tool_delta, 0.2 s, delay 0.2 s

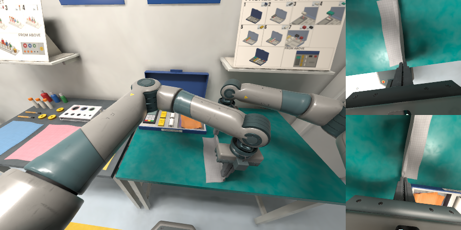R 237 489 431, 0 100 -1, -99 0 10, 2. L 210 489 209, -1 100 0, 99 1 -11, 2. Base. Head 6 40. Camera 553, 0 65 76, 100 0 0

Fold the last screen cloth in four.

R499473525500500500498 L500527525500500500498 B500500500 E500499
